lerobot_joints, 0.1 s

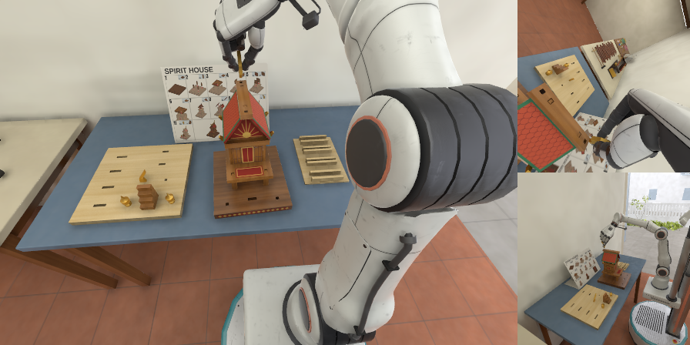R joints -2 6 74 11 94 -131, 615 162 356, 43 5 -90, -9 100 1, 0, tips 21 53 176, 23 79 179, 9 64 89, -14 60 79, -31 60 72. Torso joints 354. Base. Head -4 51. Camera 18 151 615, 63 -4 -78, -7 -100 0
{"j1.pos": -2.1, "j2.pos": 5.9, "j3.pos": 74.4, "j4.pos": 11.3, "j5.pos": 94.4, "j6.pos": -130.5, "grip.pos": 0, "thumb_x.pos": 21.1, "thumb_y.pos": 53.2, "thumb_z.pos": 176.4, "index_x.pos": 22.8, "index_y.pos": 78.6, "index_z.pos": 178.6, "middle_x.pos": 9.3, "middle_y.pos": 64.1, "middle_z.pos": 89.1, "ring_x.pos": -14.2, "ring_y.pos": 60.4, "ring_z.pos": 79.3, "little_x.pos": -31.3, "little_y.pos": 59.8, "little_z.pos": 72.0, "t1.pos": 353.8, "forward.pos": 0.0, "left.pos": 0.0, "turn_left.pos": 0.0, "pan.pos": -4.0, "tilt.pos": 50.9}

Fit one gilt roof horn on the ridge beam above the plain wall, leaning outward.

{"j1.pos": -2.4, "j2.pos": 6.0, "j3.pos": 74.1, "j4.pos": 10.6, "j5.pos": 94.5, "j6.pos": -129.8, "grip.pos": 0, "thumb_x.pos": 23.5, "thumb_y.pos": 70.1, "thumb_z.pos": 171.1, "index_x.pos": 25.8, "index_y.pos": 60.4, "index_z.pos": 171.8, "middle_x.pos": 9.3, "middle_y.pos": 64.0, "middle_z.pos": 88.9, "ring_x.pos": -14.6, "ring_y.pos": 60.4, "ring_z.pos": 79.6, "little_x.pos": -30.7, "little_y.pos": 59.8, "little_z.pos": 72.0, "t1.pos": 353.9, "forward.pos": 0.0, "left.pos": -0.1, "turn_left.pos": 0.0, "pan.pos": -4.0, "tilt.pos": 50.9}
